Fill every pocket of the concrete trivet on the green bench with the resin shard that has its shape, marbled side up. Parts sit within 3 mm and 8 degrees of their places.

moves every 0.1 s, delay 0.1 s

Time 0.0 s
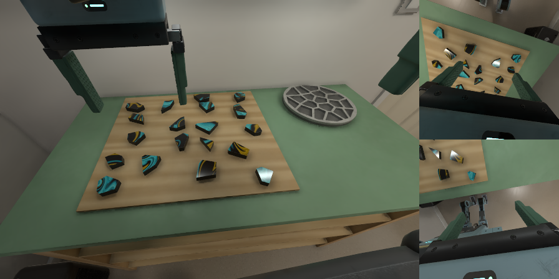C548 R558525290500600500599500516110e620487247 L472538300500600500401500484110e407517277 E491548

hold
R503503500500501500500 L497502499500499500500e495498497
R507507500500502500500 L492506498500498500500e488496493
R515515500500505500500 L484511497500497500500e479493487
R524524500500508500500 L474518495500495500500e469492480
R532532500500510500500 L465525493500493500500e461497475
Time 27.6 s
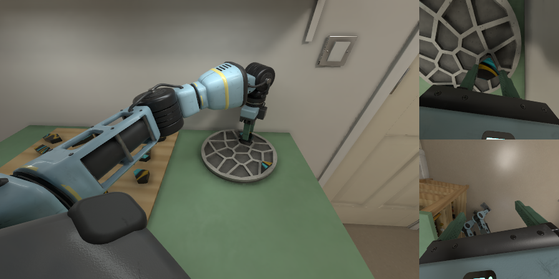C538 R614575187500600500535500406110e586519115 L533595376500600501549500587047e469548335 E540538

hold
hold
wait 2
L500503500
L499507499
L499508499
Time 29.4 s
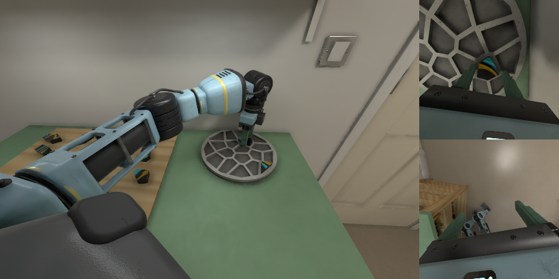C538 R614575187500600500535500406110e586519115 L533600376500600501549500587054e468551335 E540538

hold
hold
L500494500
L499487500
L496482500
L490481500500500500505
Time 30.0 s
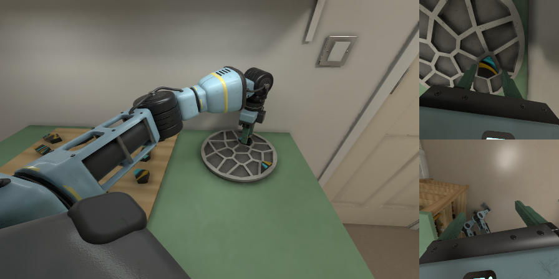C538 R614575187500600500535500406110e586519115 L532597376499600501549500587054e467549336 E540538

L477483501
L463487502501499501500
L449492502501499502500
L440495501500499502500
L437499501500499502500
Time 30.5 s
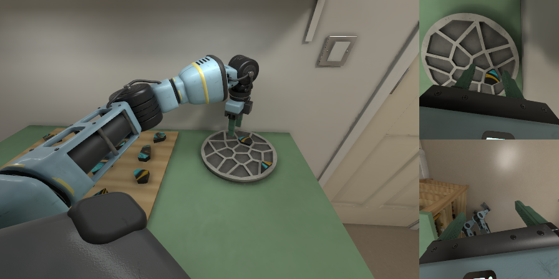C538 R614575187500600500535500406110e586519115 L513589376498600502548499588059e444548340 E540538

L437500502500499502503
L436500502500499502500
L437500502500499502495
L437501502500499502500
L438501502500500502500
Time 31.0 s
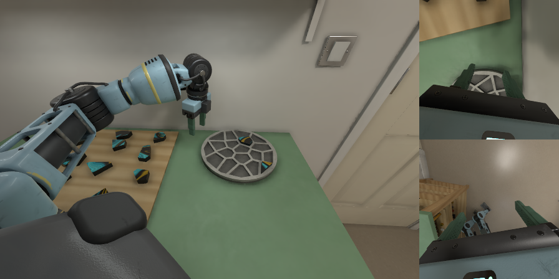C538 R614575187500600500535500406110e586519115 L478589377495600504546499589056e413549336 E540538

L438500501500499502500
L438500501500499502500
L437500502500499502500
L437500502501499502500
L437500502501499502500
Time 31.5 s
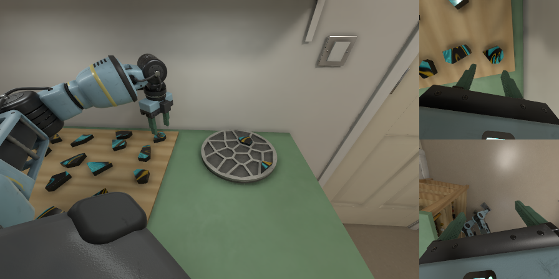C538 R614575187500600500535500406110e586519115 L443589377491600504545500590056e389548323 E540538

L437500502501499502500
L438500502501499502500
L438500502500499502500
L437500502500499502500
L437500502501499502500e481499478
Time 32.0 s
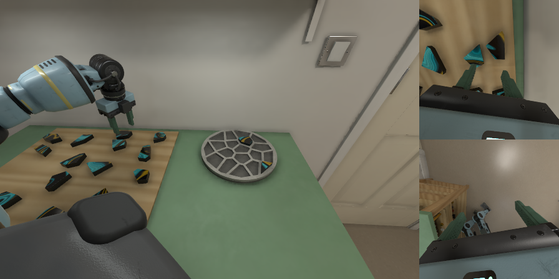C538 R614575187500600500535500406110e586519115 L408589378488599505543501590056e374545308 E540538

L437500502502499502500e484502479
L438500503501499502500
L437500502501499503500
L438500502
L438500502501499502500
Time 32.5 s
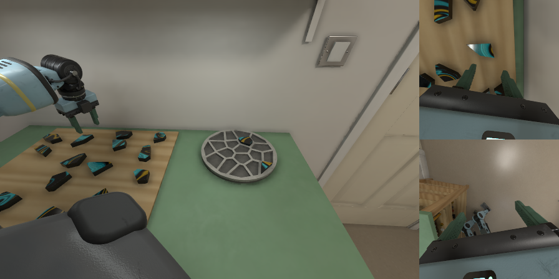C538 R614575187500600500535500406110e586519115 L372589378484599506542501591056e368544299 E540538

L439500503502499502500
L444502503502499502500
L451504502501499502500e503503506
L464509502
L476514502501500502500
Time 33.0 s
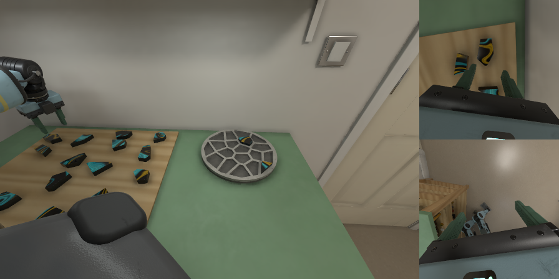C538 R614574187500600500535500406110e586519115 L342590378482598507540501592056e368544300 E540538

L487515501
L494513501
L498508501
L500504501
hold
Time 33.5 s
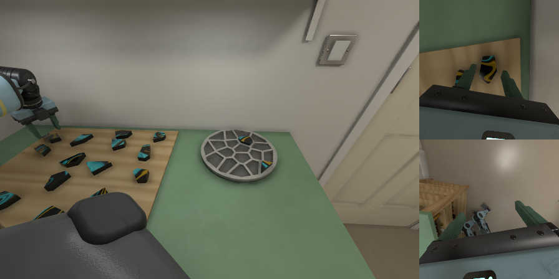C538 R614574187500600500535500406110e586518115 L336596379480598508540501592056e369544300 E540538

hold
hold
Re501495500 L500504500e499494499
L501507499
L501509499
L500509500
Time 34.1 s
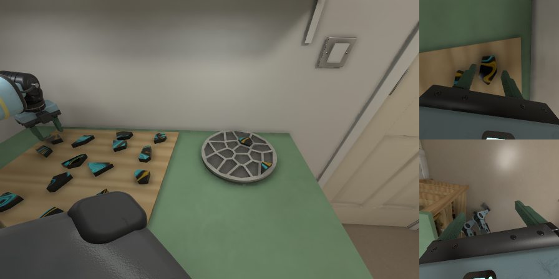C538 R614576187500600500535500406110e587519116 L337600379480598508540501592056e369545300 E540538

L500505500
L500502500
L500501500
hold
hold
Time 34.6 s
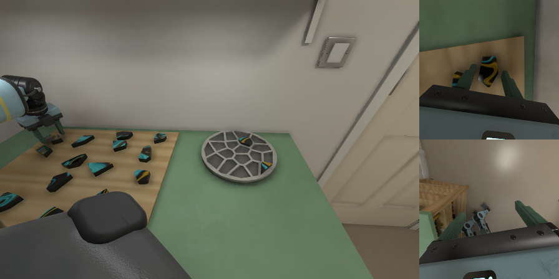C538 R614576187500600500535500406110e586519115 L337602379480598508540501592056e369545300 E540538

L500500500500500500475
hold
hold
hold
hold
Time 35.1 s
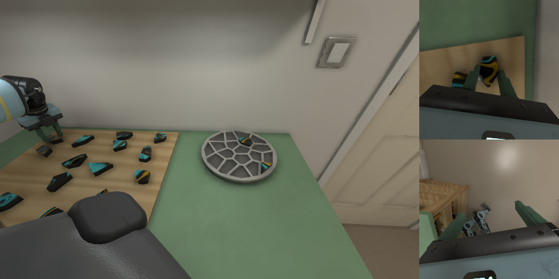C538 R614576187500600500535500406110e586519115 L337602379480598508540501592039e369545300 E540538

hold
L500493500
L501486500
L504481499499502500500
L510479499499504500500
L524482497498509499500
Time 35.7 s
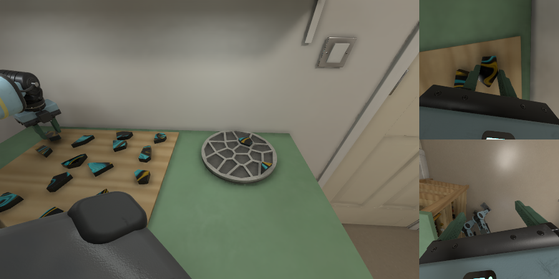C538 R614576187500600500535500406110e586519115 L338596379480598508542501591039e368543300 E540538

L539486495497515499500
L554491493495521499500e495500491
L563495491494524498500e497502494
L567498491495526497500e499501499
L567500491495526497500e502501504
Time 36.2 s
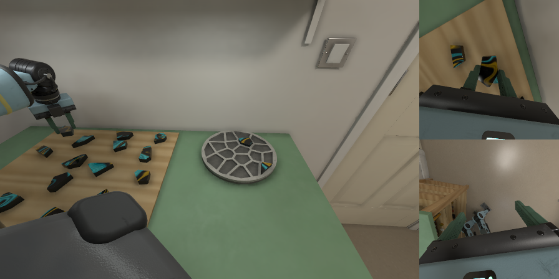C538 R614576188500600500535500406110e587519115 L365590376485599507571506570039e366543296 E540538

L568500491495526497500e504503507
L568501491496526497500
L568500492496527497500
L568500491496527497500
L568500491497526497500
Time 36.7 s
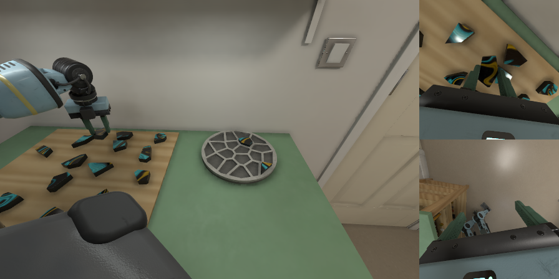C538 R614576188500600500535500406110e587519116 L402590372492600505596506526039e371544303 E540538

L567501492498526497500
L567501492498526497500
L567500493498526497500
L567499495499527497500
L567500496499526497500
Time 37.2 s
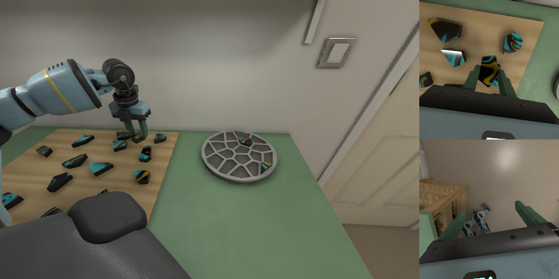C538 R614576188500600500535500406110e587519115 L440590368500600503597501476039e384547319 E540538

L567500497500526496500e539505530
L567500498500526496500e542501528
L567499499501526496500
L566499499501526496500
L566499499502526496500
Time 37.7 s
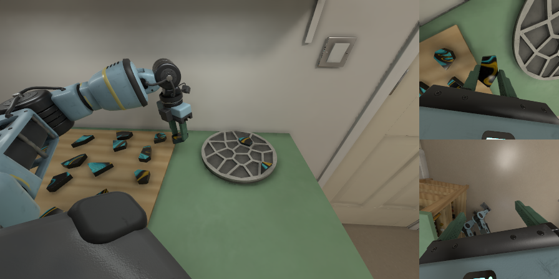C538 R614575187500600500535500406110e586519115 L477590367507600501573496431039e408549334 E540538

L566500498502525496500
L567500498502525496500
L567500499503526496500
L566500499504526496500
L565500499504525496500
